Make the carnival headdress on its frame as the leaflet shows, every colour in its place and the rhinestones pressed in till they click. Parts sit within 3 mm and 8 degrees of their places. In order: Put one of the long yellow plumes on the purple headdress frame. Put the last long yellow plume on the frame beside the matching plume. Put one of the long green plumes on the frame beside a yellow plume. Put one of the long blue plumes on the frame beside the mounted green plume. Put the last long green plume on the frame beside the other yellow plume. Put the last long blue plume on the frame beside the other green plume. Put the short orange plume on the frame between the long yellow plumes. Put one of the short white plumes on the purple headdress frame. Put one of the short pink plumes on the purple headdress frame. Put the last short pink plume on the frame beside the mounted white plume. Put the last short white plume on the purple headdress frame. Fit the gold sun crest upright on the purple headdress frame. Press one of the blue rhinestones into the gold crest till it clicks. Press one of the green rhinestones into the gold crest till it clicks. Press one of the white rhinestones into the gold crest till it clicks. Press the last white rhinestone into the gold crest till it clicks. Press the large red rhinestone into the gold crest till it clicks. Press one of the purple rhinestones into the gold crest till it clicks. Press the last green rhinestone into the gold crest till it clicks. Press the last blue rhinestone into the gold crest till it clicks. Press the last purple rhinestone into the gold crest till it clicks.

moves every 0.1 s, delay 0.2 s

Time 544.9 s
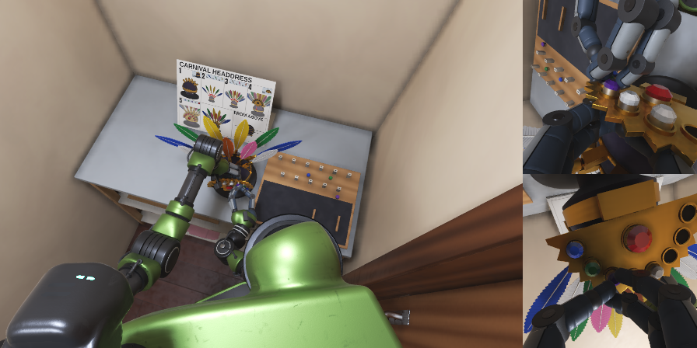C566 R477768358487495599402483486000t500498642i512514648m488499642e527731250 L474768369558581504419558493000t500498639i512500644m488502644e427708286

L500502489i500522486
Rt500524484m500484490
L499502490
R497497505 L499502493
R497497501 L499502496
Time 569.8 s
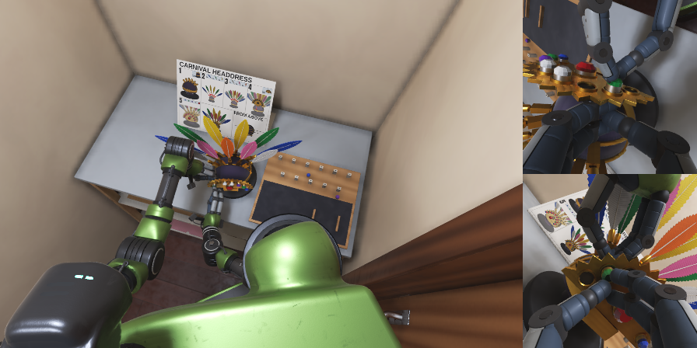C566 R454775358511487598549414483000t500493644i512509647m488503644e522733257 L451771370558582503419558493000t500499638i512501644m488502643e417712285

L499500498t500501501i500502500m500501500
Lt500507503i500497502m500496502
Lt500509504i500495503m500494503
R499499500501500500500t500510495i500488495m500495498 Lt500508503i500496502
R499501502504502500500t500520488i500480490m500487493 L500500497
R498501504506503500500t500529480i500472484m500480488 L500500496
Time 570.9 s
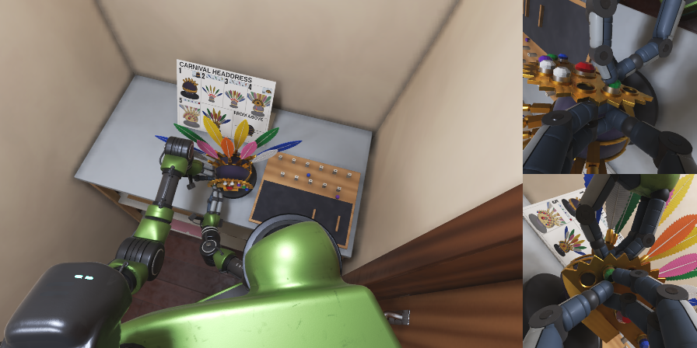C566 R453776359514481597548415476000t500495642i512511647m488498642e519734259 L450771370558581503419558493000t500502640i512499646m488500645e416712285

Lt500494497i500510495m500508496
Lt500499500i500505498m500503499
Lt500504502i500501500m500499501
Lt500510504i500496502m500494503
R500498506 L500501492
R500499509 L500501489
R500499511 L500501487
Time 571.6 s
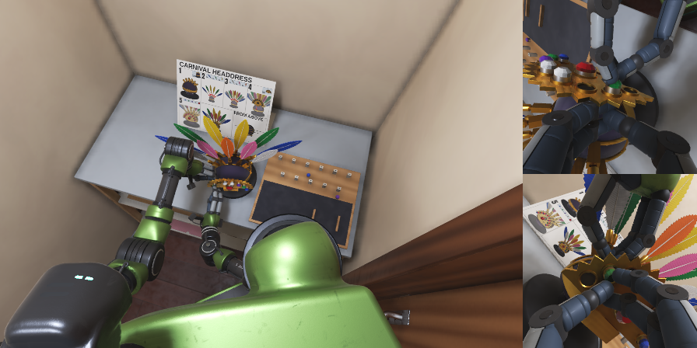C566 R453776359514480597548415476000t500495642i512511647m488498642e519734259 L450771370558581504419558493000t500504640i512498646m488499646e416712284

R500499512 L500502486t500491496i500506496m500507496
R500499512 L501502486t500478488i500517490m500518490
Lt500471481i500525484m500524485
R500498512t500524485 L500503486t500481488i500521487m500518489
Lt500490494i500516490m500512493
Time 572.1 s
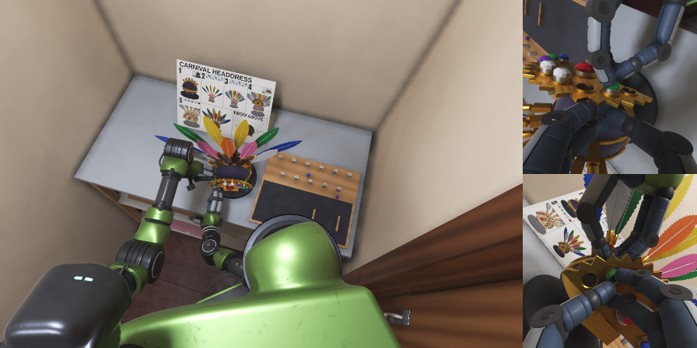C566 R453776360514480597548416476000t500497640i512514647m488498642e519734259 L450771370558582505419558493000t500500639i512498646m488500644e416713283

R500498508 L499503490t500497498i500511494m500507497
R500497503 L499503494t500502501i500506497m500502500
R500498501 L500502498t500507503i500501499m500497502
R500498498 L500502500t500511505i500498501m500494503
L500501500t500510504
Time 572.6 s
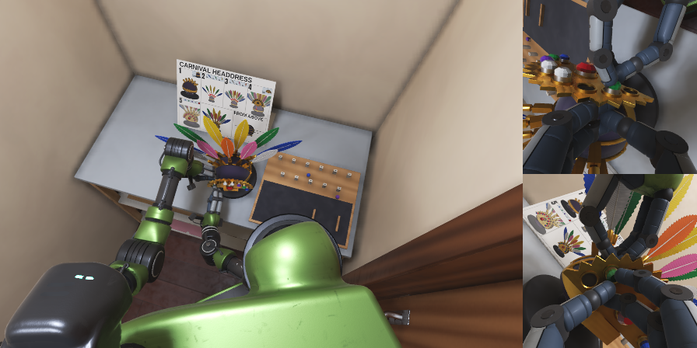C566 R453776359514480597548416476000t500497642i512513647m488497642e519734259 L450771370558581504419558493000t500500638i512498646m488500645e416712284

Rt500525482
hold
Lt500498500i500501499m500502499
Lt500484492i500512493m500513493
Ri500469484m500486491 Lt500473484i500521487m500522486
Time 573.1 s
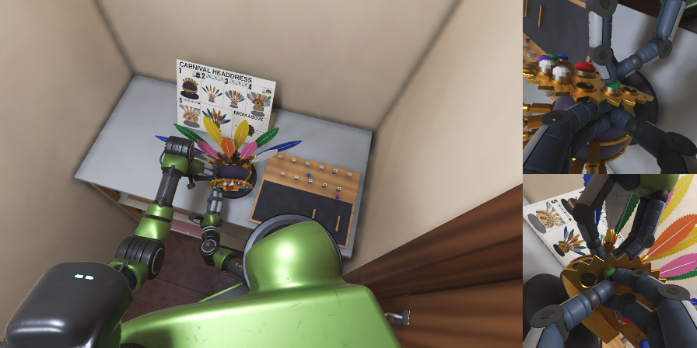C566 R453776359515481597548415476000t500496642i512512647m488497642e519734259 L450771371558582503419558493000t500509642i512498646m488496647e417711285

R500499498t500519487i500475487m500492494 Lt500475483i500522486m500522486
Rt500502497i500491495m500507501 Lt500485490i500516490m500515491
R500498497t500487503i500505499m500520505 Lt500492495i500511494m500509495
Rt500484504i500509500m500521505 L499499499t500497499i500506498m500504499
R501499494497499500500t500484504i500511501 Lt500503502i500501500m500500501
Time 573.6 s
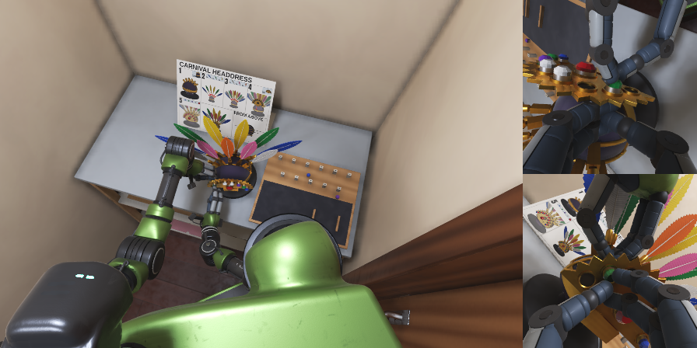C566 R453776359514481597548416476000t500493642i512511646m488503643e519734259 L451772371558582503419558493000t500500638i512501644m488501643e417711285

R501498491494497500500t500492501i500507501m500508501 Lt500508504i500496502m500495503
R499498485495496500500t500498500i500502500 Lt500508503i500496502m500495502
R499498480497497500500 Lt500507503
R509500481496499503500
R525501486493501506500 Lm500499501
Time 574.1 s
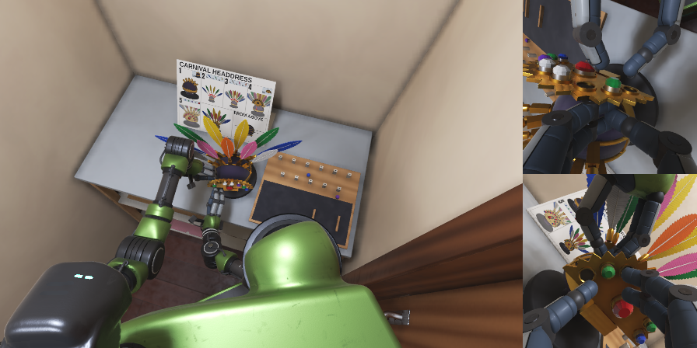C566 R453775356511486598549414482025t500478646i512520647m488520647e523733257 L450771371558582503419558493000t500505641i512498646m488497646e417711285

R546504492488505508500 Lt500492496i500506496m500508496
R563507496484509508500 Lt500479488i500517491m500518490
R570511501481514507500 Lt500472481i500523485m500525484
R569514507479518504500 Lt500479487i500519489m500518489
R562514514477520502500 Lt500488493i500512493m500512494
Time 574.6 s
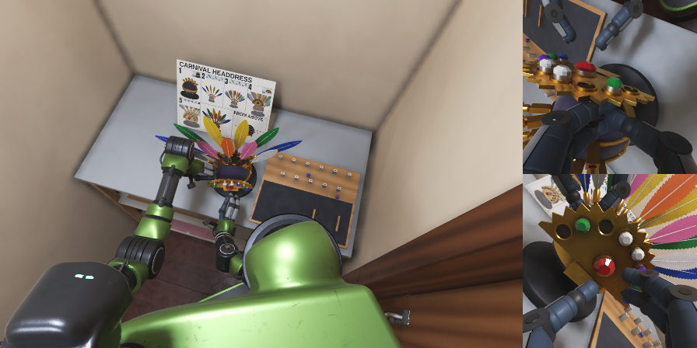C566 R474779352521507598556418494024t500479646i512520647m488520647e534728244 L451771371558582503419558493000t500500638i512501644m488502644e417711285

R555514518475520503500 Lt500495497i500507497m500506497
R549512521474518505500 Lt500499500i500502499m500502499
R545510522474516508500 Lt500505502i500498501m500497501
R543508523474514510500 Lt500509504i500495503m500494503
R543506524473512513500 Lt500508503
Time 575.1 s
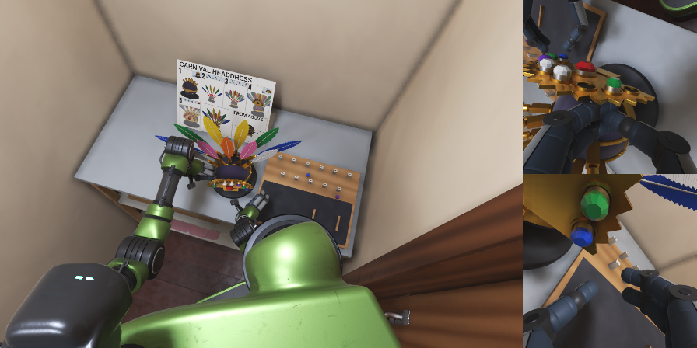C566 R498785358543539581560420506024t500479646i512520647m488520647e523729238 L450771371558582503419558493000t500502639i512500645m488500644e417711286

R546506527472511516500 Li500496502
R550505530470511520500
R555504533470511522500 Lt500492496i500506496m500507496
R558502534470511524500 Lt500478489i500517490m500518490
R556501532473510523500 Lt500471481i500524484m500524484
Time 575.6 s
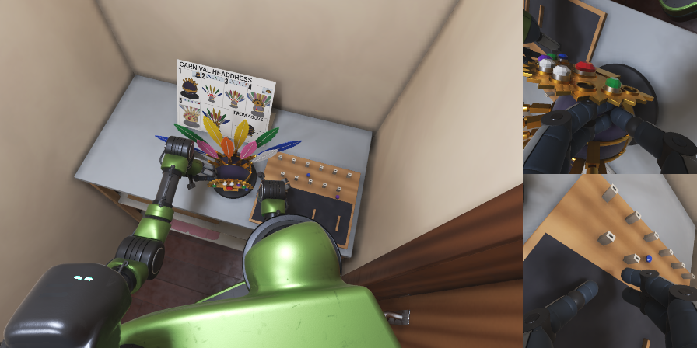C566 R518790370541577548579444523024t500479646i512520646m488520647e507734256 L450771371558582503419558493000t500509642i512497647m488496647e417711285

R550499527477509520500 Lt500480487i500518489m500518489
R542499522482508516500 Lt500489493i500512493m500512493
R535499517485506513500 Lt500495497i500507497m500506497
R527499513489505510500 Lt500500501i500502500m500502500
R520499510492503507500 Lt500506503i500497502m500497502
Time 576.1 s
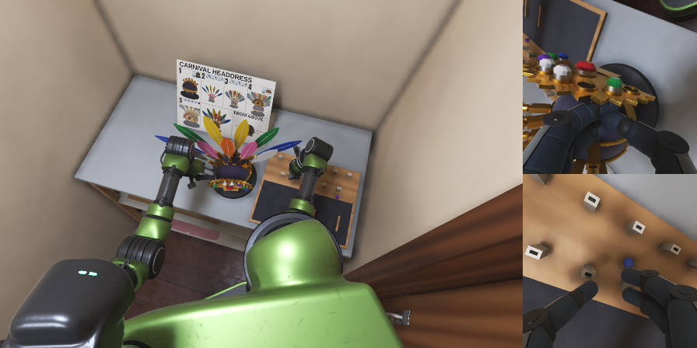C566 R542791383515598510595483525024t500479646i512520646m488520647e520728300 L451772371558582503419558493000t500500638i512501644m488501643e417712285

R512505505496502504500 Lt500509504i500494503m500494503
R505512502
R501512499
R499507498
R499501498 Lt500492496i500507496m500507496
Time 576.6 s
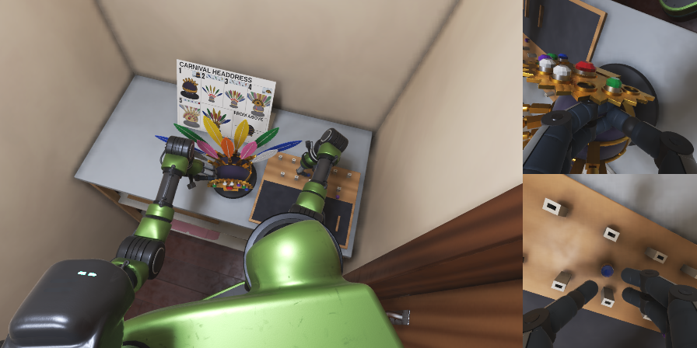C566 R547795386508600502597492523024t500479646i512520646m488520647e526722310 L451772371558582503419558493000t500508642i512496647m488496647e417712285

Lt500478488i500518490m500518490
Lt500471481i500524484m500524485
Rt500503500i500498500m500498500 Lt500480487i500519489m500518489
R499503499t500505500i500495500m500495500 Lt500489493i500512493m500512493
R499508498t500505500 Lt500495497i500507497m500507497
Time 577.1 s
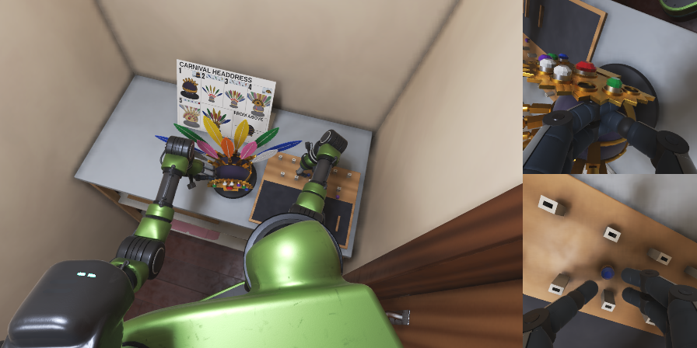C566 R547795385508600502597491523023t500479646i512520646m488520647e526722310 L451772371558582503419558493000t500499638i512501643m488501643e417712285

R499509498t500505500i500495500m500495500 Lt500500501i500502499m500502500
R499506499t500505500i500495500m500495500 Lt500505503i500498502m500497502
Rt500505500i500495500m500495500 Lt500509504i500495503m500494503
Rt500505500i500495500m500495500 Lt500508503i500495502
Rt500505500i500495500m500495500
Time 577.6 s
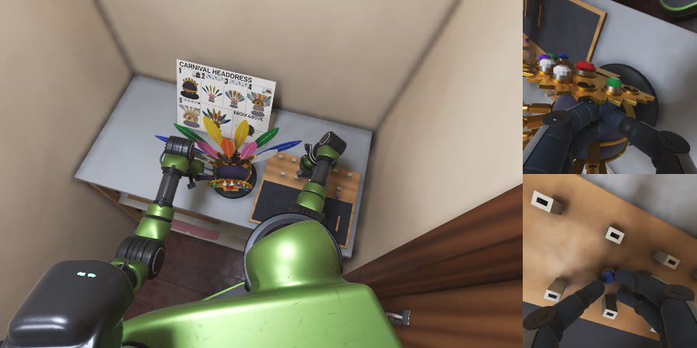C566 R547798385508600502597491523008t500487646i512513647m488512647e526722310 L451771371558582503419558493000t500503640i512499646m488499645e417712285

Rt500505500i500495500m500495500
Rt500500499i500500499m500495500 Lt500492496i500507496m500507496
Rt500503498i500497498m500498499 Lt500479488i500518490m500518490
Rt500505497i500495497m500498498 Lt500471481i500525484m500525484
Ri500495498 Lt500480487i500519489m500518489
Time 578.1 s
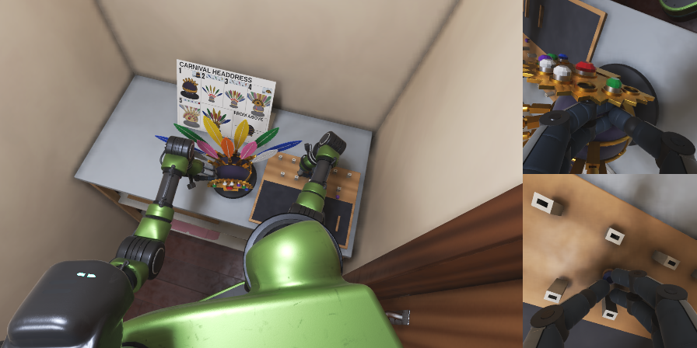C566 R547798385508600502597491523000t500491645i512510647m488506647e526722310 L451772371558582503419558493000t500504640i512499645m488499645e417712285

Rt500504499 Lt500489494i500512494m500511494
Rt500504499 Lt500495497i500507497m500506497
Rt500505498i500494498m500499499 Lt500500501i500502500m500502500
Lt500506503i500498502m500497502
Rt500506498i500493498m500498500 Lt500509504i500495503m500494503
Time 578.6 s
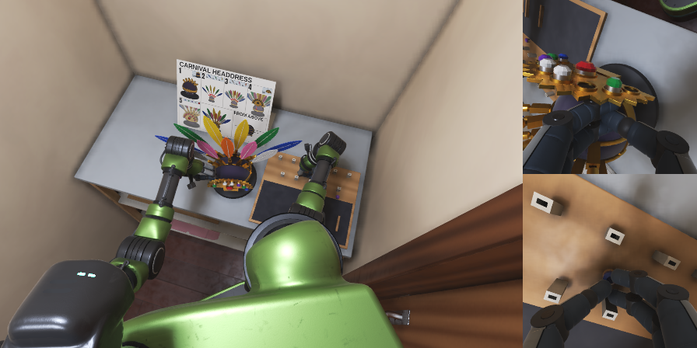C566 R547798385508600502597491523000t500493645i512510647m488505645e526722310 L451771371558582503419558493000t500501639i512501644m488501644e417712285

Rt500506497i500492497m500498499 Li500495502
Rt500507497m500497499 L498499500
R500498498t500508496i500491496m500497498 L496498503500500501500
R500495498m500497499 L494498503t500492496i500507496m500507496
R500492499 L493499502t500479488i500518490m500518490
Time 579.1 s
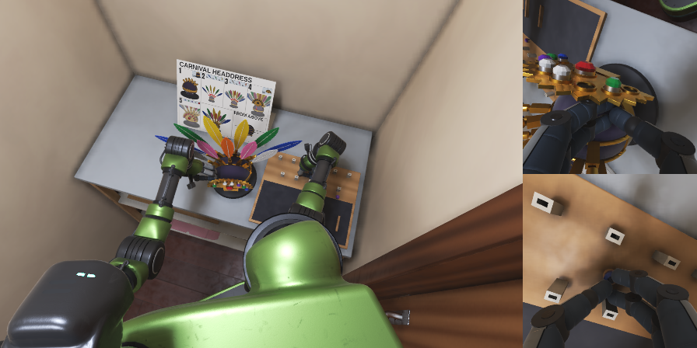C566 R547798385508600502597491523000t500494644i512511647m488504645e526722310 L450772371558582502419558493000t500509642i512496647m488495647e417711285

R499482499t500507497 Lt500471481i500524485m500524485
R499472499 Lt500479487i500518489m500518489
R499470498 Lt500488493i500511493m500511493
R498476497500500499500 Lt500495497i500506497m500506497
R491487493503499496500 Lt500500501i500502500m500502500
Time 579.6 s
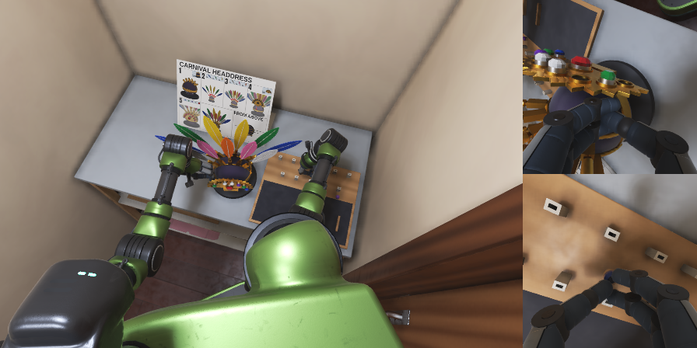C566 R547790385509600503597491523000t500494644i512511647m488503645e525723309 L448771372557582502418557493000t500500638i512502644m488502643e416710286

R482494489507498492500 Lt500506503i500497502m500497502
R471499482512496487500 Lt500509504i500494503m500494503
R462501476516493483500
R454503469520490479500
R449504465522487477500 L499499498
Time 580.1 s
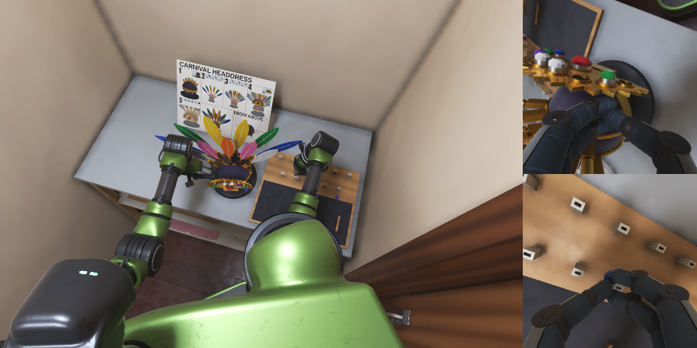C566 R541787382519597512595478524000t500494644i512511647m488503645e519728300 L449772372557582502418557493000t500504640i512498646m488498646e416710286

R444505462524484476500 Lt500491496i500508496m500508496
R442506461525482475500 Lt500478488i500518490m500518490
R445506463524481478500 Lt500471480i500525484m500525484
R450505467522481482500 Lt500479487i500518489m500518489
R453503471522480485500 Lt500489493i500512493m500512493
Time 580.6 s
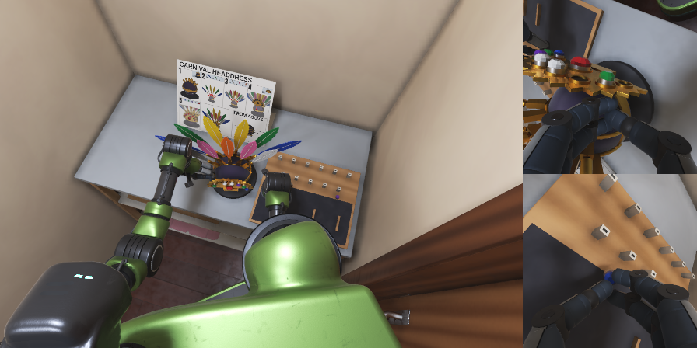C566 R515790366545571554570435528000t500494644i512511647m488503645e508734255 L448771372557582502418557493000t500500639i512501644m488501644e416710287

R452503473522480487500 Lt500495497i500506497m500506497
R450502475523479489500 Lt500501500i500501500m500502500
R449501477523480491500 Lt500505503i500497502m500497502
R448499480523480493500 Lt500509504i500494503m500494503
R447497483523481494500
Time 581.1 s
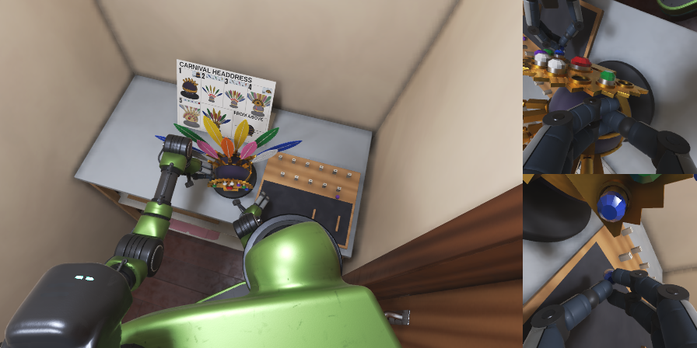C566 R493790355536539585547414520000t500494644i512511647m488503645e523729239 L448771372557582502418557493000t500502639i512500645m488500645e416710287

R441493487524482493500
R434490490525483490500
R433485495523485487500 Lt500491496i500507496m500507496
R438483500521489485500 Lt500478488i500518490m500518490
R450484503516493486500 Lt500471481i500524485m500524485
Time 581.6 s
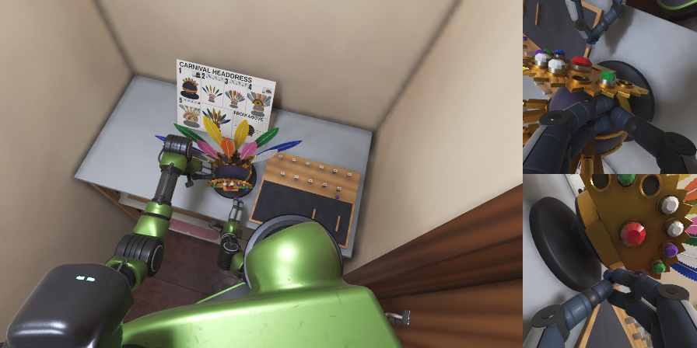C566 R467787351514502599531405498000t500494644i512511647m488503645e529731252 L449772372557582502418557493000t500508642i512497646m488497646e416710287

R462487506511495488500 Lt500479487i500518489m500518489
R479491510506498492500 Lt500488493i500512494m500512494
R492495515 Lt500495497i500506497m500506497
R500498513 Lt500500499i500502500m500502500
Lt500505503i500497502m500497502
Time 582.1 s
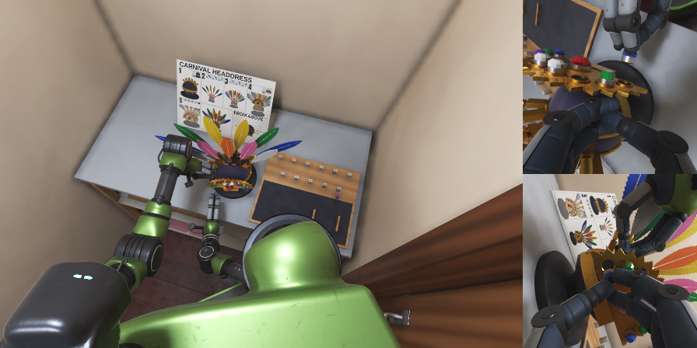C566 R451781354506484599516403483000t500494644i512511647m488503645e519734260 L448771372557582502418557493000t500500639i512501644m488501644e416710287

Lt500508504i500494503m500494503
Lt500508503
R500499499
hold
R499500502502500500500 L499499497t500492496i500507496m500507496
